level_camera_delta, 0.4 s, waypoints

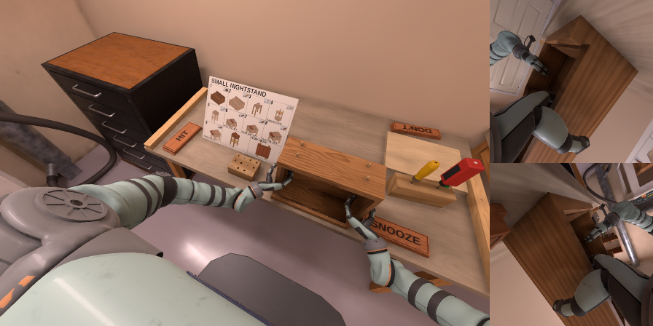R 373 595 280, 43 -26 87, -90 0 44, 42, tips 13 12 105, 17 67 106, 3 67 106. L 125 596 424, 42 -26 87, -90 1 44, 42, tips 13 -13 104, 18 -67 105, 4 -67 105. Base. Head 27 50. Camera 1439, -2 80 60, 100 3 0

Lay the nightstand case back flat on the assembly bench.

R500500501500500500496t500503500i500497500m500497500 L501499502500500500497t500498500i500502500m500503500 B500500500 E500500
